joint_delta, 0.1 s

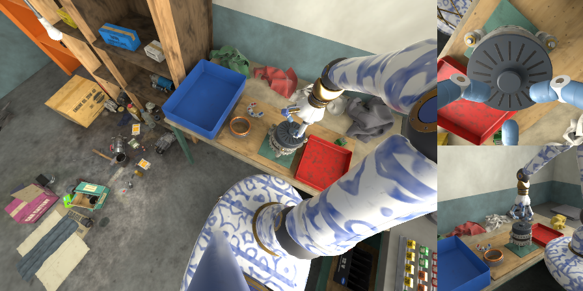R joints -5 12 7 120 -2 49 3, 422 73 212, -1 0 -100, 99 17 -1, 43, tips 0 -29 133, 25 15 132, -25 15 132. Torso joints 570. Base. Camera -8 179 771, 35 19 -92, 48 -88 0

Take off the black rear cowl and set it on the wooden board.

R498507500506499486502500t500501500i500500500m500500500 B500500500
